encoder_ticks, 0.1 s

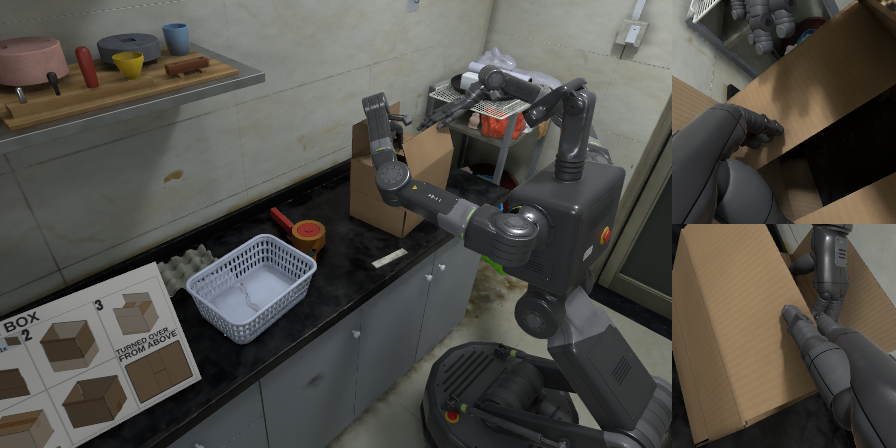R joints 114 56 -80 101 107 -70 -3, 509 -187 274, 0 6 -100, 63 78 5, 29, tips 56 104 75, 27 143 98, 4 153 102, -17 141 103, -40 123 85. L joints 99 7 -61 50 92 -82 -36, 625 -28 221, 0 0 -100, -20 98 0, 96, tips 16 8 123, 21 -105 125, 4 -106 125, -12 -107 122, -28 -105 102. Torso joints 180. Base. Camera -244 1065 934, 58 -56 -60, -68 -73 2
3349,2687,1134,3197,3263,1248,2016,29,56,104,75,27,143,98,4,153,102,-17,141,103,-40,123,85,3177,2122,1356,2613,3100,1119,1633,96,16,8,123,21,-105,125,4,-106,125,-12,-107,122,-28,-105,102,180,0,0,2048

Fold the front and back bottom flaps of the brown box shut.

3350,2685,1128,3200,3256,1241,2022,26,48,106,75,28,140,100,4,154,101,-17,145,98,-40,122,85,3175,2122,1355,2611,3100,1120,1633,96,14,8,123,21,-106,124,4,-107,125,-12,-107,122,-28,-105,102,180,0,0,2048
